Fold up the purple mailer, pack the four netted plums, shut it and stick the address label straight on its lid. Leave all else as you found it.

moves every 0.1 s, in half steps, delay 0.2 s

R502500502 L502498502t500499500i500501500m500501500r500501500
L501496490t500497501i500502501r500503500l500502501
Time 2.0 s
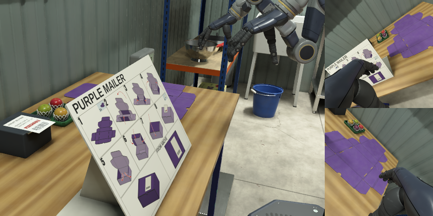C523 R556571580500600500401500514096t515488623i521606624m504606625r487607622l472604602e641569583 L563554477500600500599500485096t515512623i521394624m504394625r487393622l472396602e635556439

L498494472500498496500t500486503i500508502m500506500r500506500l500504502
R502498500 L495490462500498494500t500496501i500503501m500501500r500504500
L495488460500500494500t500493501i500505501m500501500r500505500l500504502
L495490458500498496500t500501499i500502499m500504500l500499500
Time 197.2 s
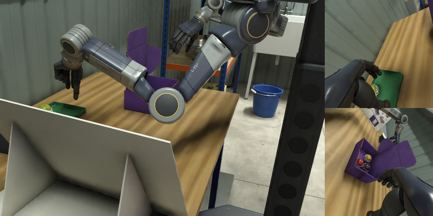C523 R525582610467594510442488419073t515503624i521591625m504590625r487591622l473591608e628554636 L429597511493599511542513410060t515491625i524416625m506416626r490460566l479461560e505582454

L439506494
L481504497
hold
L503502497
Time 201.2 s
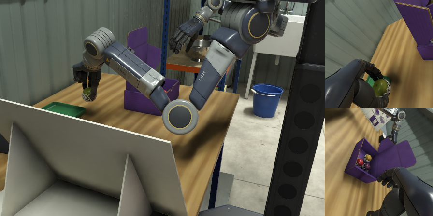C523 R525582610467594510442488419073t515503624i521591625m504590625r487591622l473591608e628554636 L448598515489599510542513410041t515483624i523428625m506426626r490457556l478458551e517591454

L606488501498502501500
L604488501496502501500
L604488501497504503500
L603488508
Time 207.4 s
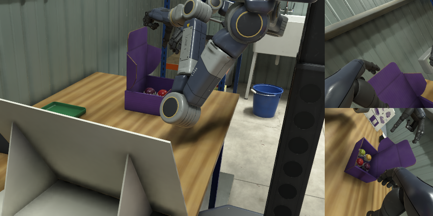C523 R525582610467594510442488419073t515503624i521591625m504590625r487591622l473591608e628554636 L497555556469581550559557443094t515508624i524399626m507399626r490460566l478461559e517595475

R499498498 L499498498
R496498500 L497498499 B498500500
R492500501 L492498501 B495500500
R488498503 L487498501 B492499500
R486498501 L486498501 B490499500
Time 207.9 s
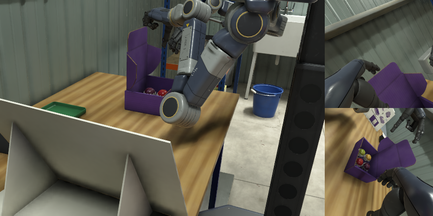C523 R524582610467594510442488419073t515503624i521591625m504590625r487591622l473591608e628554636 L496555556470581550559557443094t515508624i524399626m507399626r490460566l478461559e517595475

R482498503 L482498503 B489499500
R476498505 L476500505 B487499500
R473498507 L472500505 B486499500
R473500507 L474500504 B486499500
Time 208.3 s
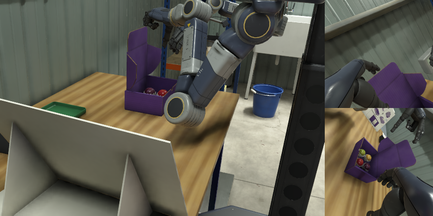C523 R525582610467594510442488419073t515503624i521591625m504590625r487591622l473591608e628554637 L496555556469581550559557443094t515508624i524399626m507399626r490460566l478461559e520594473

R474498504 L474498504 B486498499
R472498505e471490514 L472498505 B485498499
R474498506 L474498506 B486499500
R478498505 L478500505 B487499500
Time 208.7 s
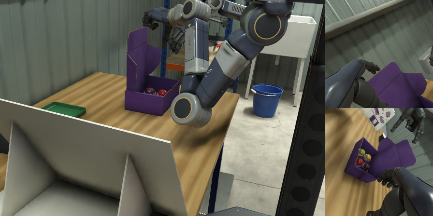C523 R524582610467594510442488420073t515503624i521591625m504590625r487591622l473591608e628553638 L496555556470581550559557443094t515508624i524399626m507399626r490460566l478461559e525593471

R480498504 L479500502 B489499500
R482500503 L484498502 B490499500
R486500503 L488498503 B493499500
R491498499 L492500501 B495500500
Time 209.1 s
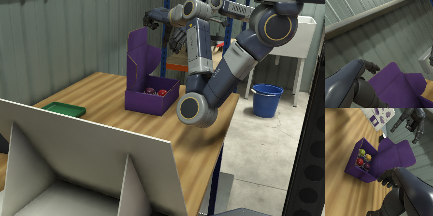C523 R525582610467594510442488420073t515503624i521591625m504590625r487591622l473591608e628552638 L496555556470581550559557443094t515508624i524399626m507399626r490460566l478461559e529592469

hold
hold
hold
hold
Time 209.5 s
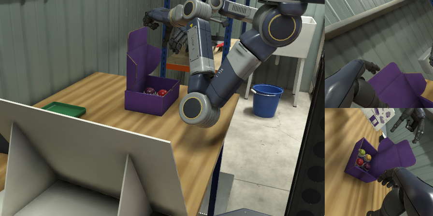C523 R525582610467594510442488420073t515503624i521591625m504590625r487591622l473591608e628552638 L497555556469581550559557443094t515508624i524399626m507399626r490460566l478461559e530592468

hold
L477498507
L452502515
L448510516501498502500
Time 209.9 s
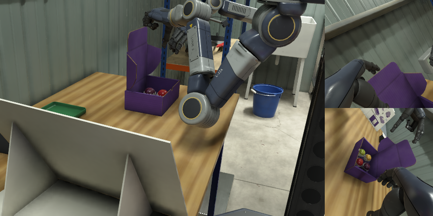C523 R525582610467594510442488420073t515503624i521591625m504590625r487591622l473591608e628552638 L496555556469581550559557443094t515508624i524399626m507399626r490460566l478461559e530592468

L460520512
L480534504
L497540499
L505526496
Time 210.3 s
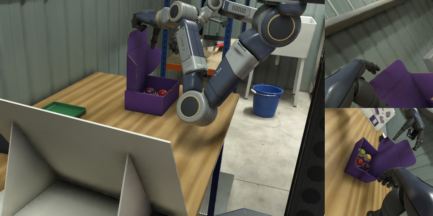C523 R524582610467594510442488420073t515503624i521591625m504590625r487591622l473591608e628552638 L486559560469581549559557443094t515508624i524399626m507399626r490460566l478461559e529591469

L503510497
Li500503501
Li500504501
L506504498i500506501
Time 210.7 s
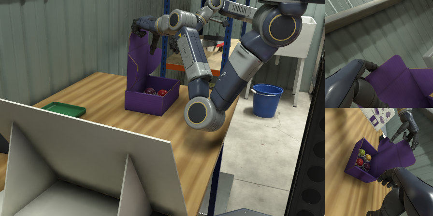C523 R525582609467594510442488420073t515503624i521591625m504590625r487591622l473591608e628552638 L486563560468580550559558444096t515508624i524395625m507399626r490460566l478461559e534594467

L526506490
L549508482i500506501r500500501
L560508478i500506502
L562510477
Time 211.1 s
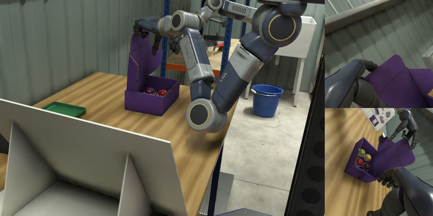C523 R525582610467594510442488420073t515503624i521591625m504590625r487591622l473591608e628552638 L489564558468580550559558444095t515508624i524397624m507399626r490460566l478461559e536595467

L558518479i500506502e550520491
L555526480i500506502r499499500
L549538482
L540548486i499507502
